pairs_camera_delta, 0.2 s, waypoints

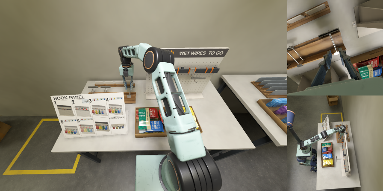R -121 -67 837, -1 76 65, 100 5 -5, 30. Base. Camera 716, 0 -66 -75

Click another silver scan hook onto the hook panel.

position x=+0 y=+8 z=+13 rotation rx=-0.3 ry=-3.7 rz=-3.2
